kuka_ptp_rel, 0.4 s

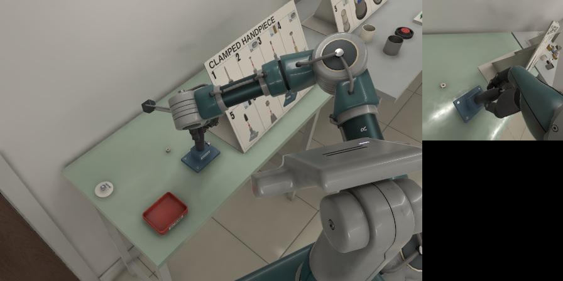R joints 115 16 -119 97 79 -83 117, 580 -30 112, -1 -1 -100, 77 -63 0, 20, tips 16 30 124, 24 65 125, 7 65 125, -10 41 57, -21 41 51. Torso joints 642. Base. Camera -31 193 864, 59 -25 -77, -42 -91 -3

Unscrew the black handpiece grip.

PTP_REL {A1 0.29, A2 13.24, A3 -0.24, A4 6.97, A5 -5.66, A6 26.03, A7 -40.47}
GRIP(5.9)
SET_little({little_x -0.4, little_y 1.3, little_z -0.7})
